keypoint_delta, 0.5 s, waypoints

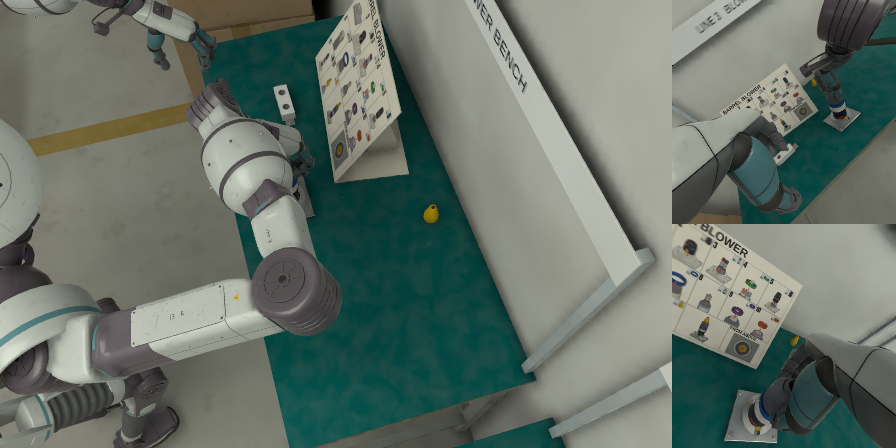R -139 1176 757, 1 100 -1, 100 -1 -3, 46, tips 21 21 153, 31 87 155, 6 87 154. L -365 1066 966, 0 100 -1, -100 -1 -4, 69, tips 22 -13 154, 30 -103 155, 6 -103 155. Base. Camera 1340, -2 89 46, 100 2 0

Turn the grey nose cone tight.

R500498502513499500484500500t502524495i499484496m501490497 L499500500497500500506500500t500500500i500500500m500500500 B500500500
